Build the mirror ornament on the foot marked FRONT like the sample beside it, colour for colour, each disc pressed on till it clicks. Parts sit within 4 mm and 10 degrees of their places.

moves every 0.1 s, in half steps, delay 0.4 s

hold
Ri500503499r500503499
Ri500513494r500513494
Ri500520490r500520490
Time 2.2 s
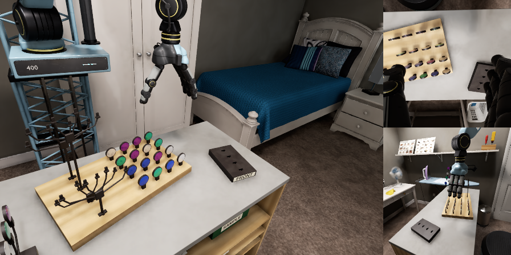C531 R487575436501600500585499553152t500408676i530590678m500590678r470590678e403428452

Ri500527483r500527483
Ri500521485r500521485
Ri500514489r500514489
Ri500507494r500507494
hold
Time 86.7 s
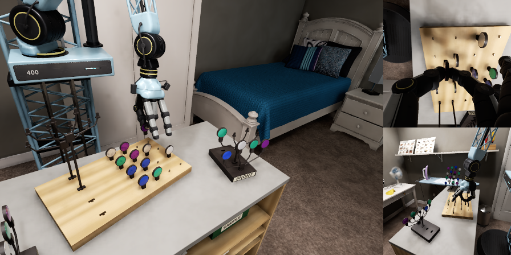C531 R469604432496599485568492427000t500487674i530600674m500509677r470606672e431432474

R604466481498518499500e538530506
R604464481498516499500
R603464480498514499500
R602466481500512500500
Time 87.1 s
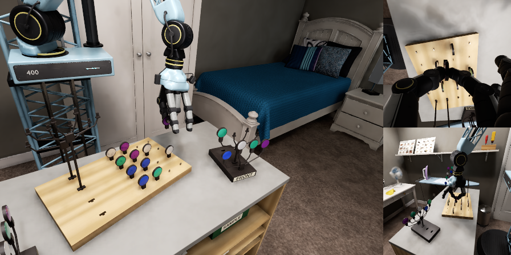C531 R490593429493599486557492418000t500487674i530595676m500509677r470603673e434434476

R602466481500508500500
R603466480
R602470481
R599480482
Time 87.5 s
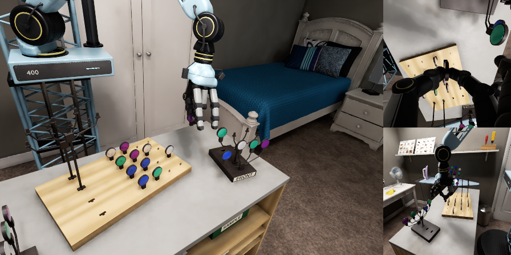C531 R515584424491599486546492411000t500487674i530595676m500509677r470603673e445443476

R582498484
R561516488
R538526493
R515526496
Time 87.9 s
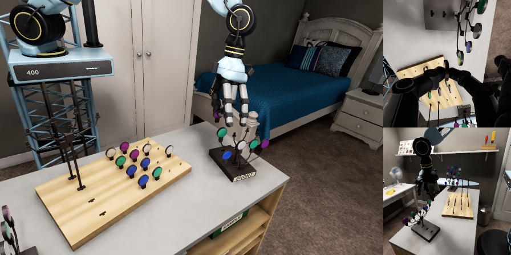C531 R535578421490599487543492410000t500487674i530595676m500509677r470603673e452451474

R503518500
hold
hold
hold
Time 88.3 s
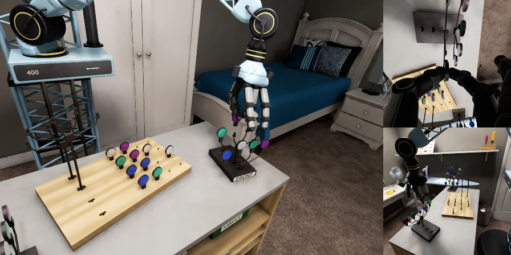C531 R549580418490599487543492410000t500487674i530595676m500509677r470603673e461461471

R498510499
R497518498
R498518499
R500512500
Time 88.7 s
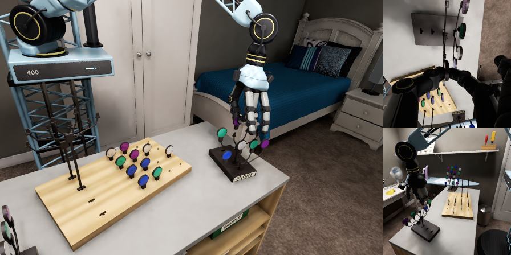C531 R549583418491599486543492410000t500487674i530595676m500509677r470603673e461462470

R499510502
R497512500
R498508499
hold
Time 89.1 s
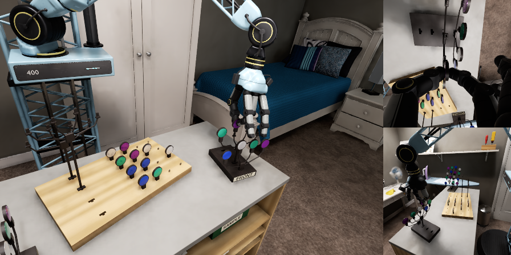C531 R549586418491599486543492410000t500487674i530595676m500509677r470603673e462464470

hold
R500500500
hold
R500504500
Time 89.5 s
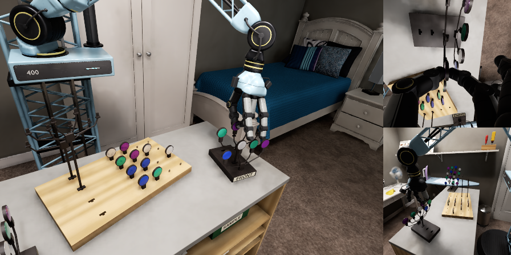C531 R549588418491599486543492410000t500487674i530595676m500509677r470603673e463464470

R498508499
R498512499
R500514500
R499516502
R499516502
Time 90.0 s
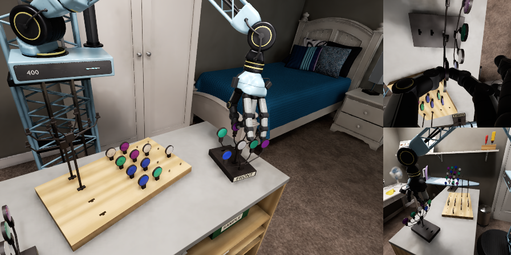C531 R549588418491599486543492410000t500487674i530595676m500509677r470603673e463465470

R499518502
R499516502
R500508500
R502500501
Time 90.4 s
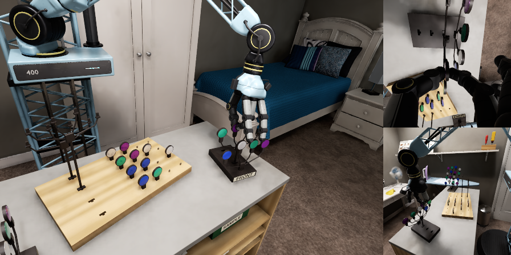C531 R549589418491599486543491410000t500487674i530595676m500509676r470603673e463465470

R500496500
R499492502
hold
hold
hold
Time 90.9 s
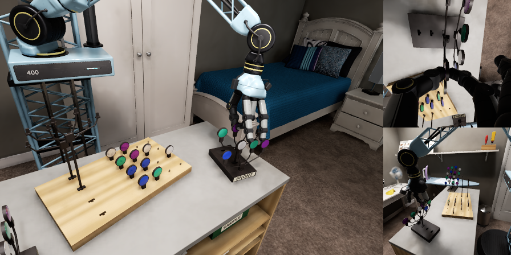C531 R549589418491599486543491410000t500487674i530595676m500509676r470603673e463465470

R498500499t500519490m500470483r500504498
R498504499t500507497m500489495r500501499
Rt500499500m500499500r500499500
R500498500m500501500r500499501
R500488500r500496502
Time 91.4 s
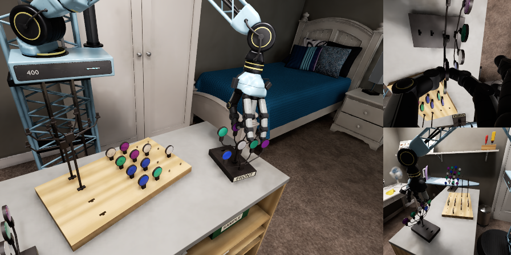C531 R549589418491599486543492410000t500487674i530595676m500509677r470603673e463465470

R500474500t500500499m500500499
R497456500t500497500i500504498m500503499r500501499
R492446501t500492500i500512494m500508500r500509495
R470456503t500491501i500520489m500509501r500516490
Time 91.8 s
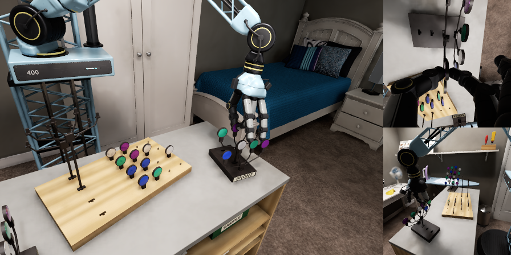C531 R549588418491599486543492410004t500485675i530595676m500512677r470603674e463465470

R449476504t500494501i500520488r500514490
R425504506i500516489r500508494
R408524509i500510492r500505496e463454520
R400538510500494500500r500505496
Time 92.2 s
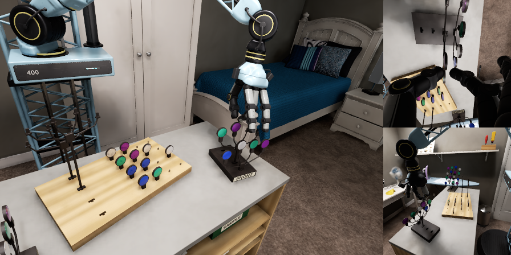C531 R548580418492599486543491410013t500481675i530602672m500517677r470607671e460461470

R400542510500488500500i500503497r500505496
R400546507502482501500i500502498r500505496
R402548507502478501500i500502498r500505496
R407554510500476500500i500504496r500505495
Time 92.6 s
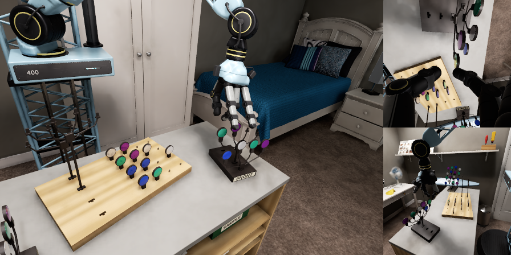C531 R531582420492599486544491411021t500477675i530622660m500521678r470616665e452451473

R410558510499474502500r500504496
R417568508500474503500r500505496
R428576506502476501500r500505496
R448580503500480500500i500504496r500504496
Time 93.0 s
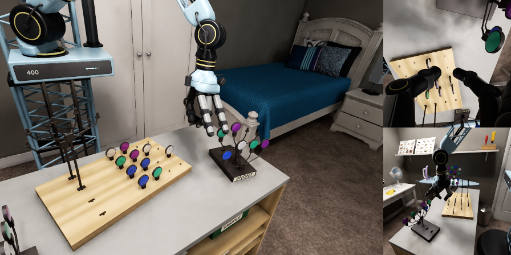C531 R510592421494599486556491418021t500477675i530622660m500521678r470621661e445443473

R468578503500484500500r500501499
R485568504i500503497r500502498
R496556502500496500500
R500536500
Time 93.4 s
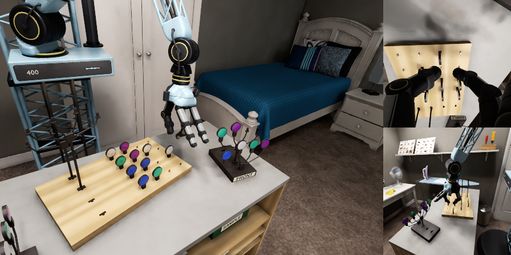C531 R494607423496599484571491430021t500477675i530622659m500521678r470624657e443442470

R498522499
hold
R500502500
Ri500503497
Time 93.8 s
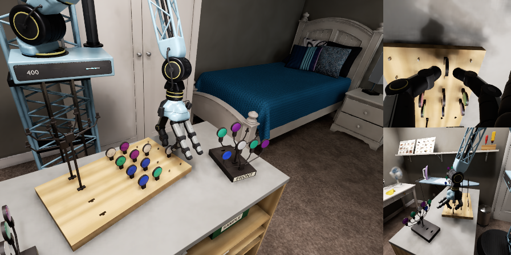C531 R491621424497599484575491434021t500477675i530621660m500521678r470623659e450449467

R500500500
Rt500501500m500499500r500502498
Rt500504500i500504496m500496500
hold
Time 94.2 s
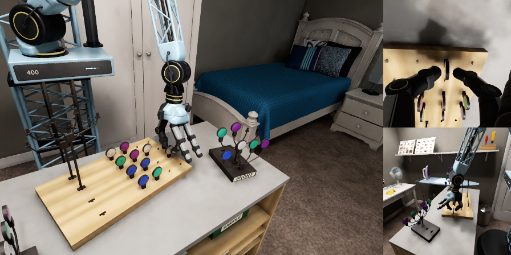C531 R491623423497599484575491434021t500477675i530621660m500521678r470623659e452451466

Rt500504500m500496500
Rt500504500m500496500
Rt500504500m500496500
Rt500504500m500496500
Rt500504500m500496500
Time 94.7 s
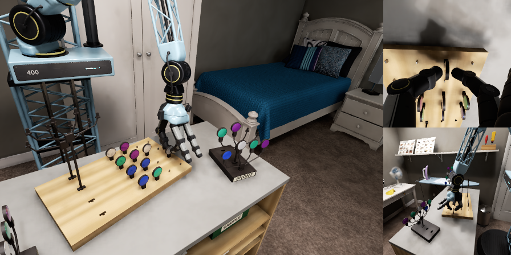C531 R491623423497599484575491434014t500480675i530620661m500517678r470622659e452451466

Rt500504500m500496500
Rt500504500m500496500
Rt500504498i500504496m500492496r500502498
Rt500514493i500501499m500476488r500499501
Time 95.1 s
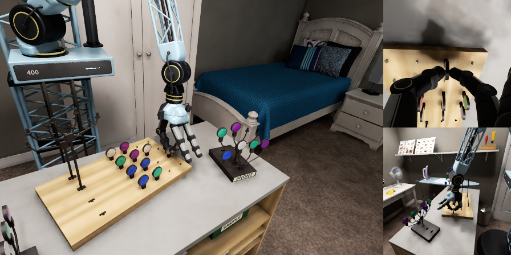C531 R491623423497599484575491434006t500484675i530620661m500513678r470622659e452451466

Rt500523487i500498502m500463477r500495504
Rt500526486i500495504m500461475r500492506
R500498500i500494505m500461475r500491507
R500488500i500494505r500492506
R500474500i500495504r500492505
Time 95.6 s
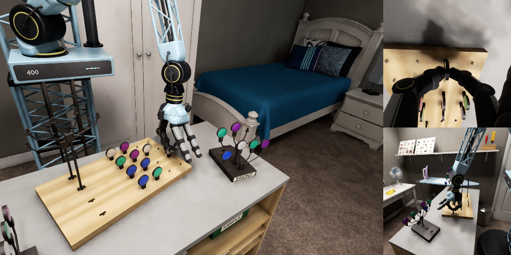C531 R491623423497599484575491434000t500487675i530618663m500510677r470621661e452451466

R503448500500504500500i500496502r500495503
R508424499500506500500r500496502
R520406500500508500500r500494503
R534400501500510500500
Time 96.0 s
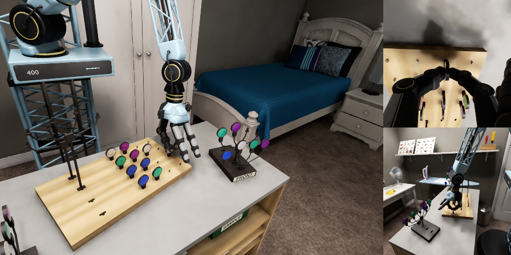C531 R491620423497599484575491434000t500488674i530611669m500510677r470609669e450449467

R552402501502512501500i500505497r500494503
R566410499500514503500r500494503
R578422499499514502500
R589432502500514500500r500496502
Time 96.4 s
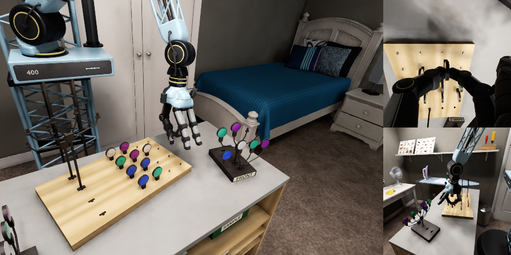C531 R495602424497599484571491430000t500488674i530603674m500510677r470602673e441439471

R597442500500514500500
R601452498500516500500
R604460501500516500500
R607464500500514500500
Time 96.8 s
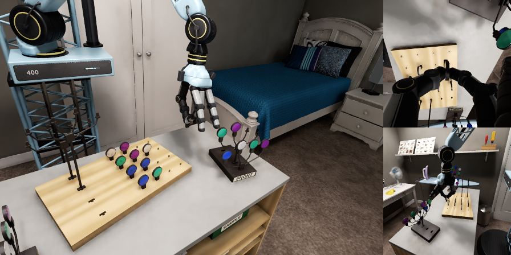C531 R509586423495599485564491424000t500488674i530607671m500510677r470597675e438437473

R608470499498512499500
R608478499498512499500
R604492501498512499500
R597508500498510499500e562582494
